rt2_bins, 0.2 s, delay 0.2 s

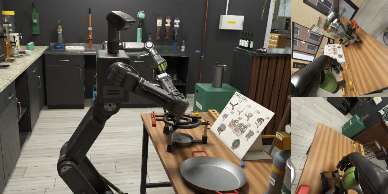R 358 87 158, 5 -17 -98, 45 88 -13, 27, tips 15 25 124, 21 68 125, 4 68 125, -12 68 122, -28 71 109. L 404 429 311, 42 -3 -90, -14 99 -10, 26, tips 16 -26 125, 24 -67 125, 6 -67 125, -10 -40 66, -21 -39 60. Base. Camera -81 -1562 734, 18 94 -28, 98 -17 5

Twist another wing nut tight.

0 128 128 128 128 128 128 216 128 129 128 128 126 128 128 126 128 128 126 128 128 126 128 128 128 128 128 128 128 185 128 128 128 128 128 128 128 128 128 128 128 128 128 128 128 128 128 128
